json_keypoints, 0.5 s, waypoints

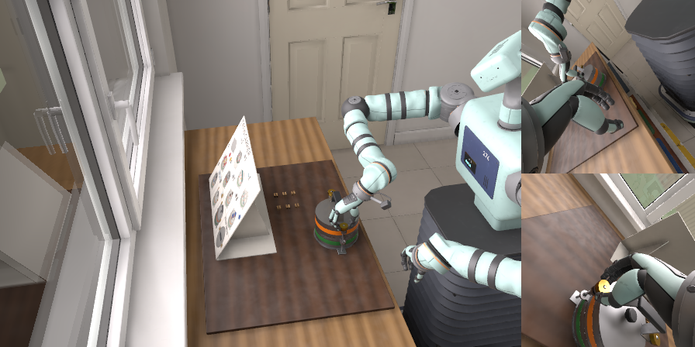R 464 -22 928, -1 -1 -100, 100 -3 -1, 22, tips 11 21 104, 20 56 105, 5 56 105. L 351 219 965, 0 -1 -100, -9 100 -1, 30, tips 13 -18 105, 20 -60 105, 5 -61 105. Base. Camera 817 1013 1954, -8 -79 -61, -99 14 -4
{"right": {"points": [464.5, -21.6, 1047.7, 442.5, -21.8, 927.9, 484.5, -23.2, 927.6], "thumb": [11.2, 21.4, 104.2], "index": [20.1, 56.0, 104.7], "middle": [5.2, 56.1, 104.9]}, "left": {"points": [350.5, 219.4, 1085.2, 348.4, 243.6, 965.1, 352.9, 193.9, 965.4], "thumb": [12.9, -18.2, 104.9], "index": [19.8, -60.3, 105.2], "middle": [5.0, -61.0, 105.5]}, "base": [0.0, 0.0, 0.000]}

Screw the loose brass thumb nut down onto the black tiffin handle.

{"right": {"points": [463.8, -23.5, 1047.7, 451.8, -44.8, 928.0, 474.0, -4.0, 927.5], "thumb": [11.4, 19.3, 104.3], "index": [20.1, 58.2, 104.7], "middle": [5.3, 59.8, 104.9]}, "left": {"points": [350.3, 217.7, 1085.5, 348.3, 242.2, 965.4, 352.7, 192.6, 965.6], "thumb": [12.8, -18.3, 104.9], "index": [19.8, -60.3, 105.1]}, "base": [-0.1, 0.0, 0.000]}
